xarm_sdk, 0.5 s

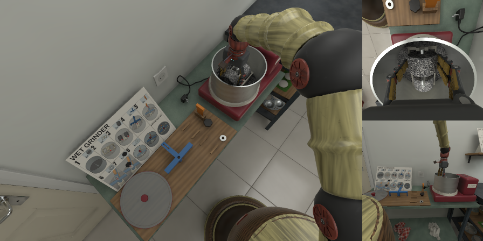R 663 -377 192, 0 0 -100, 99 16 0, 83. Base. Camera 345 84 951, 36 -18 -91, -63 -77 -10
arm.set_servo_cartesian([662.6, -376.7, 192.2, 179.9, 0.1, 99.1])
arm.set_gripper_position(533)
base.move(0.0, 0.0, 0.0)

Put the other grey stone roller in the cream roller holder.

arm.set_servo_cartesian([662.5, -376.6, 154.7, 179.9, 0.1, 99.1])
arm.set_gripper_position(345)
base.move(0.1, 0.2, 0.0)
